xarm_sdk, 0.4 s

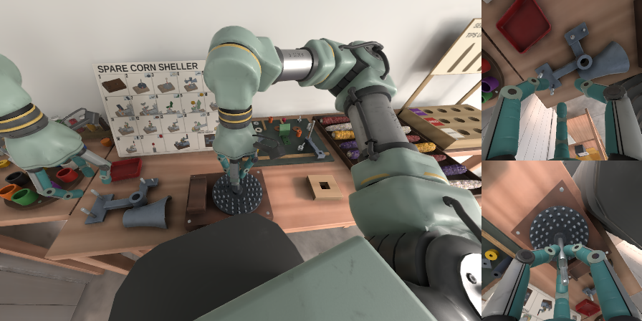R 328 -112 111, -7 3 -100, -7 100 3, 6, tips 0 -11 146, 9 6 146, -9 6 146. L 432 212 122, 0 0 -100, -21 -98 0, 46, tips 0 32 147, 27 -16 147, -27 -15 147. Base. Head -22 47. Camera 100 -30 428, 63 -25 -74, -37 -93 0
right.set_servo_cartesian([327.8, -112.1, 111.2, 178.2, -4.1, -176.0])
right.set_gripper_position(34)
right.move_thumb(0.0, -10.7, 145.9)
right.move_index(8.9, 5.9, 145.8)
right.move_middle(-9.3, 6.0, 146.0)
left.set_servo_cartesian([432.0, 212.0, 122.5, -180.0, -0.2, -12.4])
left.set_gripper_position(277)
left.move_thumb(0.0, 31.5, 146.8)
left.move_index(26.9, -15.5, 146.5)
left.move_middle(-26.7, -15.5, 146.6)
base.move(0.0, 0.0, 0.0)
head.move(-22.0, 47.1)

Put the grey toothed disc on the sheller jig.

right.set_servo_cartesian([327.1, -111.2, 110.2, 178.1, -4.0, -176.0])
right.set_gripper_position(0)
right.move_thumb(0.0, -3.7, 141.9)
right.move_index(-2.5, -0.2, 138.3)
right.move_middle(3.2, 0.0, 138.5)
left.set_servo_cartesian([431.7, 212.3, 122.5, -180.0, -0.2, -12.4])
left.set_gripper_position(282)
left.move_thumb(0.0, 31.1, 147.1)
left.move_index(27.7, -16.0, 146.7)
left.move_middle(-27.0, -15.7, 146.7)
base.move(0.1, -0.1, 0.0)
